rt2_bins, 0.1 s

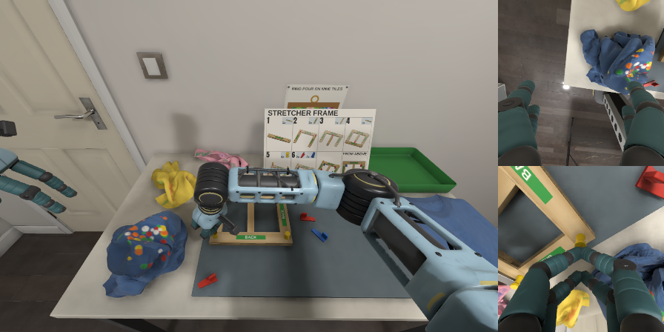R 431 65 874, 18 17 -97, -70 71 0, 0, tips 19 -3 130, 19 5 130, -19 5 131, -19 -4 131. L 397 373 1083, 0 0 -100, 0 -100 0, 112, tips 19 66 131, 19 -66 131, -19 -66 131, -19 66 131. Base. Camera 133 -10 1358, 74 -11 -66, -14 -99 0

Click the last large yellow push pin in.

0 128 128 128 128 128 128 255 128 128 128 128 128 128 128 128 128 128 128 128 128 128 128 128 128 128 0 128 128 128 128 128 128 128 128 128 128 128 128 128 128 128
